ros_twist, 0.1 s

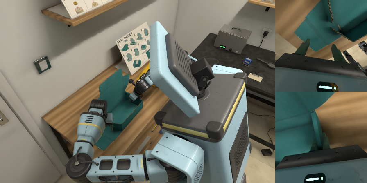R 542 -137 830, 46 1 -89, 2 -100 1, 9. L 495 177 886, 0 -2 -100, -77 -63 1, 72. Base. Camera 0 549 1802, 40 -57 -72, -81 -58 1

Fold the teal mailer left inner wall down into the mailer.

right_twist: {linear: {x: 0.000, y: 0.000, z: 0.000}, angular: {x: 0.00, y: 0.00, z: 0.00}}
right_gripper: {position: 0.005}
left_twist: {linear: {x: 0.013, y: 0.044, z: -0.033}, angular: {x: -0.02, y: 0.02, z: 0.69}}
left_gripper: {position: 0.072}
cmd_vel: {linear: {x: 0.000, y: 0.000}, angular: {z: 0.00}}
